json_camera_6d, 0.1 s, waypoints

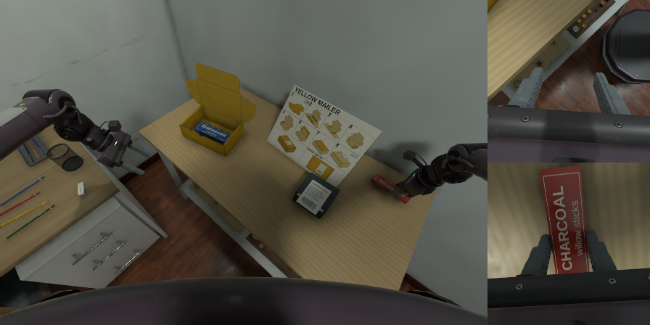R 575 101 757, -6 40 92, 79 -54 29, 43. L -345 1 690, 57 48 67, -1 82 -58, 64. Base. Head 0 54. Camera 719, 0 -58 -82
{"right": {"position": [0.575, 0.101, 0.757], "rotation": [-0.612, -0.739, 0.281, 0.788, -0.544, 0.287], "gripper": 0.043}, "left": {"position": [-0.345, 0.001, 0.690], "rotation": [0.820, -0.324, -0.473, -0.010, 0.817, -0.576], "gripper": 0.064}, "base": [0.000, 0.000, 0.000], "head": [0.001, 0.949]}

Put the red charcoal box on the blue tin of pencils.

{"right": {"position": [0.544, 0.104, 0.723], "rotation": [-0.612, -0.709, 0.351, 0.788, -0.514, 0.339], "gripper": 0.033}, "left": {"position": [-0.346, 0.001, 0.689], "rotation": [0.820, -0.326, -0.470, -0.006, 0.818, -0.576], "gripper": 0.064}, "base": [0.000, -0.001, 0.001], "head": [0.016, 0.952]}
